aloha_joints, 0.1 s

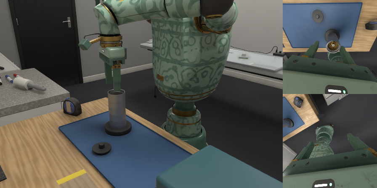R joints 137 48 -92 111 -103 135 -162, 353 -212 415, 0 0 -100, 0 -100 0, 110. L joints 114 48 -110 108 129 -97 86, 457 233 185, 0 0 -100, 0 -100 0, 69. Torso joints 356. Base. Camera 670 907 426, -39 -84 -37, -91 42 0
[1.988, 0.843, -1.917, 1.889, 2.243, -1.685, 1.510, 0.62, 2.397, 0.844, -1.598, 1.943, -1.796, 2.357, -2.828, 1.00, 0.356, 0.000, 0.000, 0.000]

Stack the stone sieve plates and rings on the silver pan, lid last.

[1.920, 0.864, -1.906, 1.747, 2.211, -1.684, 1.358, 0.62, 2.397, 0.844, -1.598, 1.943, -1.796, 2.357, -2.829, 1.00, 0.356, 0.000, 0.000, 0.000]
